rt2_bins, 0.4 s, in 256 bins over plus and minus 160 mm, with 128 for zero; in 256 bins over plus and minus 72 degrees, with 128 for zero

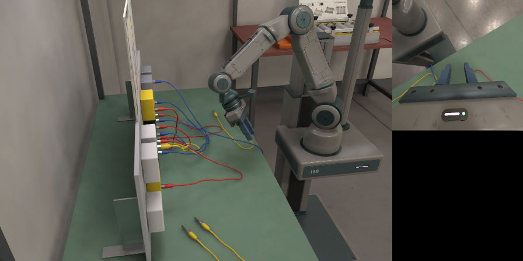R 144 -331 145, 23 48 -85, 90 -43 0, 32. Base. Camera 1192 -649 821, -85 10 -52, 13 99 -2

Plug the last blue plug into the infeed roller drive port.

0 57 155 87 131 126 148 182 128 128 128
